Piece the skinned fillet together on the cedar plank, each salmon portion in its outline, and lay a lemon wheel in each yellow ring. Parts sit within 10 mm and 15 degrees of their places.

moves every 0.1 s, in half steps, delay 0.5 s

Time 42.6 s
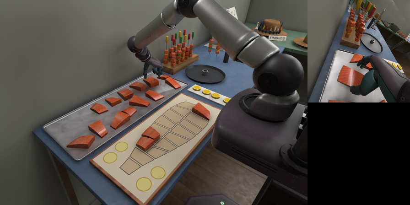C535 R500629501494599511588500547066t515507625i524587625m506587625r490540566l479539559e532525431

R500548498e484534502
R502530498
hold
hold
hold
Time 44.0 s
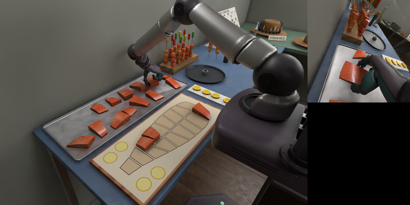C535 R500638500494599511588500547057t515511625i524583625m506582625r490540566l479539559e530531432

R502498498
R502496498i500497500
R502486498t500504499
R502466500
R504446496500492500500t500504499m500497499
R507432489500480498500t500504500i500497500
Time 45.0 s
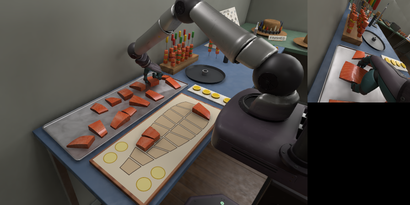C535 R500635500494599511588500547052t515514624i524581626m506581626r490541561l479540555e530529432

R532476429524402485500e478424393
R527486437521420490500i500497499e458454395
R526492447517436494500e459476415
R525494457515446494500
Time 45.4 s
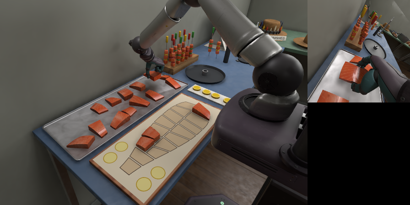C535 R502624496493599512572496570051t515514625i524580626m506580625r490541561l479540555e534516427

R527496459515448496500m500498500
R527498459516444498500
R525498455518438502500
R524498452518434504500m500498500
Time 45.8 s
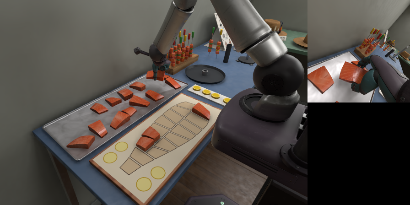C535 R507620487492597522526481595051t515515625i524579625m506580625r490541561l479540555e533501411

R524496446513428506500
R529498441509420507500
R534498435505414507500
R536498432502410504500
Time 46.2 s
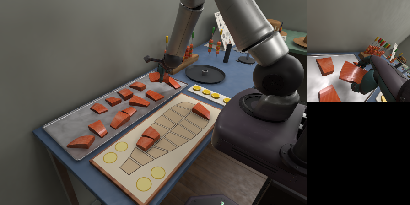C535 R512620480488595527495472596050t515514625i524579625m506580625r490541561l479540555e534498407

R538498430496408500500
R541498426493406493500e572492522
R543498424492406485500e532490502
R546498419491402477500e504488486
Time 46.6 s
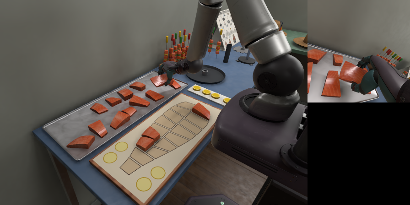C535 R516619472474593527458464584050t515514625i524579625m506579625r490541561l479540555e547496417

R548500411491398469500e487486476
R554500401494394465500t501505499
R558498394500392464500
R562500384504392466500
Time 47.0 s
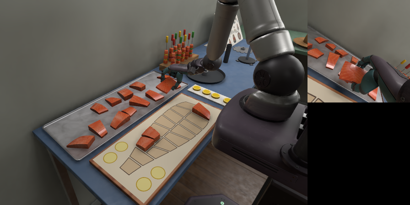C535 R521619459465593509422466552050t515514625i524579625m506579625r490541561l479540555e562495425

R562504376507394471500
R560512380508406479500
R554522395507422489500
R541530422505442494500
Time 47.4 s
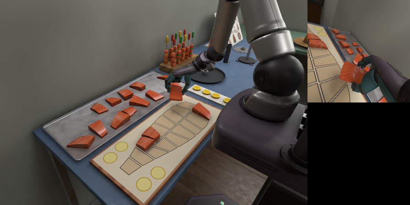C535 R529619443482598489402482501050t515515624i524579625m506579625r490541561l479540555e561493422

R528532451502464498500
R515526474500480500500
R507514489500492500500
hold
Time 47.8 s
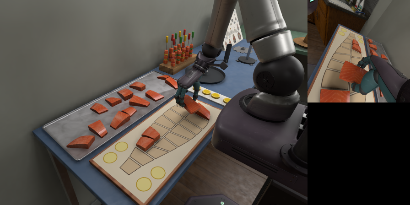C535 R540621423505599489415498447050t515515624i524579625m506579625r490541561l479540555e557489414

hold
hold
R498506502
R498516504500502500500
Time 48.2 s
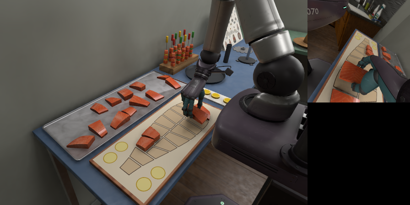C535 R545626415508599491428500430050t515515624i524579625m506579625r490541561l479540555e554491415

R498528502
R500536500
R502538500
R502532500
R502520498
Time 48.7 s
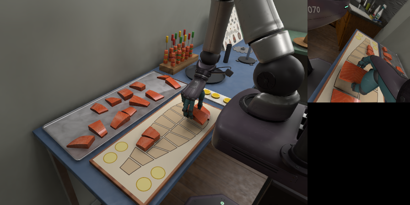C535 R545626414508599491429500430050t515515624i524579625m506579625r490541561l479540555e553492416

R500510498
hold
hold
hold
